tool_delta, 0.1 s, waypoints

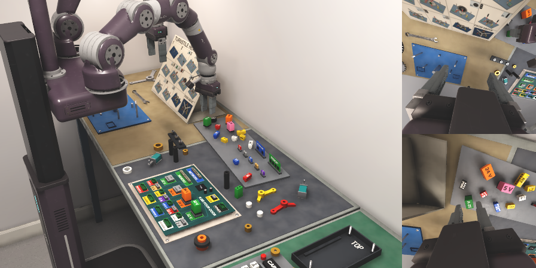R 6 759 1592, 0 100 0, 75 0 -67, 34. L -194 558 1690, 0 100 0, 51 0 -86, 94. Base. Camera 846, -1 48 88, 100 3 0

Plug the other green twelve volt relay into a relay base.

R497500506500500501500 L500500500500500500500 B501500501
